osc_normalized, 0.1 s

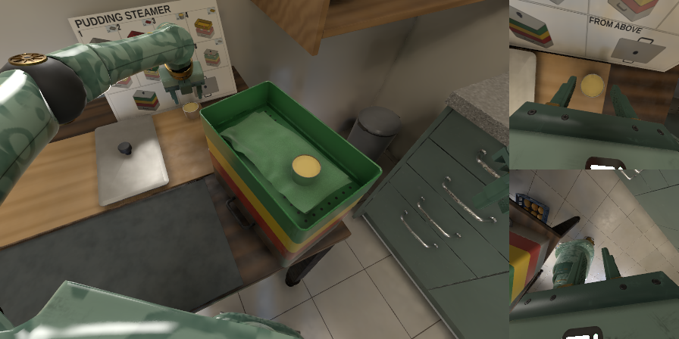R 397 -320 985, -1 0 -100, -1 -100 0, 28. L 702 347 850, 28 19 -94, 54 -84 -1, 63. Base. Head 12 55. Camera 159 15 1308, 56 12 -82, 21 -98 0

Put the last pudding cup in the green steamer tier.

[0.000, 0.000, 0.000, 0.000, 0.000, 0.000, 0.48, 0.003, 0.001, -0.023, 0.000, 0.000, 0.000, -0.15, 0.000, 0.000, 0.000, 0.000, 0.000]
